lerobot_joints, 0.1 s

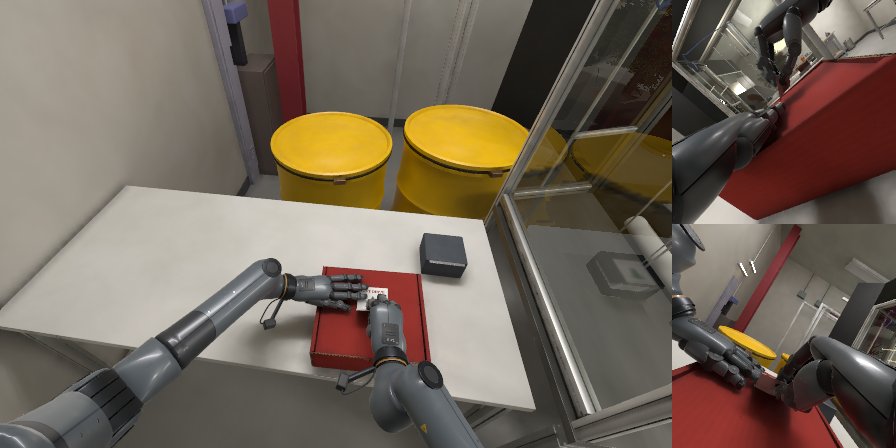R joints -18 16 -35 115 122 31 -108, 474 -35 131, 64 14 -76, 77 -5 64, 0, tips 17 41 123, 24 52 124, 6 54 124, -13 47 120. L joints 17 28 -32 79 93 -47 -81, 529 67 40, 17 -38 -91, -21 89 -41, 29, tips 59 -102 74, 34 -145 95, 6 -152 103, -22 -144 97. Torso joints 813. Base. Head 7 46. Camera 130 9 770, 69 8 -72, 12 -99 0
{"right_j1.pos": -17.8, "right_j2.pos": 15.9, "right_j3.pos": -34.9, "right_j4.pos": 115.4, "right_j5.pos": 122.1, "right_j6.pos": 31.4, "right_j7.pos": -107.6, "right_grip.pos": 0, "right_thumb_x.pos": 16.9, "right_thumb_y.pos": 41.1, "right_thumb_z.pos": 122.6, "right_index_x.pos": 24.0, "right_index_y.pos": 52.4, "right_index_z.pos": 124.0, "right_middle_x.pos": 5.6, "right_middle_y.pos": 54.3, "right_middle_z.pos": 124.1, "right_ring_x.pos": -12.6, "right_ring_y.pos": 47.2, "right_ring_z.pos": 119.9, "left_j1.pos": 16.7, "left_j2.pos": 28.2, "left_j3.pos": -32.2, "left_j4.pos": 78.7, "left_j5.pos": 93.1, "left_j6.pos": -46.6, "left_j7.pos": -80.9, "left_grip.pos": 31, "left_thumb_x.pos": 59.0, "left_thumb_y.pos": -102.4, "left_thumb_z.pos": 74.3, "left_index_x.pos": 33.5, "left_index_y.pos": -144.5, "left_index_z.pos": 94.6, "left_middle_x.pos": 5.6, "left_middle_y.pos": -151.9, "left_middle_z.pos": 103.1, "left_ring_x.pos": -21.9, "left_ring_y.pos": -144.4, "left_ring_z.pos": 96.9, "t1.pos": 813.3, "forward.pos": 0.0, "left.pos": 0.0, "turn_left.pos": 0.0, "pan.pos": 6.8, "tilt.pos": 45.8}

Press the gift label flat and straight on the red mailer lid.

{"right_j1.pos": -17.8, "right_j2.pos": 15.9, "right_j3.pos": -34.9, "right_j4.pos": 115.4, "right_j5.pos": 122.1, "right_j6.pos": 31.4, "right_j7.pos": -107.6, "right_grip.pos": 0, "right_thumb_x.pos": 19.4, "right_thumb_y.pos": 52.3, "right_thumb_z.pos": 118.5, "right_index_x.pos": 23.0, "right_index_y.pos": 43.4, "right_index_z.pos": 120.0, "right_middle_x.pos": 5.6, "right_middle_y.pos": 48.8, "right_middle_z.pos": 121.4, "right_ring_x.pos": -12.4, "right_ring_y.pos": 47.3, "right_ring_z.pos": 120.0, "left_j1.pos": 16.8, "left_j2.pos": 30.0, "left_j3.pos": -34.3, "left_j4.pos": 81.9, "left_j5.pos": 88.8, "left_j6.pos": -45.2, "left_j7.pos": -75.8, "left_grip.pos": 29, "left_thumb_x.pos": 58.0, "left_thumb_y.pos": -103.4, "left_thumb_z.pos": 74.3, "left_index_x.pos": 33.4, "left_index_y.pos": -144.1, "left_index_z.pos": 95.3, "left_middle_x.pos": 5.6, "left_middle_y.pos": -153.4, "left_middle_z.pos": 100.5, "left_ring_x.pos": -21.9, "left_ring_y.pos": -143.9, "left_ring_z.pos": 97.3, "t1.pos": 813.2, "forward.pos": 0.0, "left.pos": 0.0, "turn_left.pos": 0.0, "pan.pos": 6.8, "tilt.pos": 45.8}
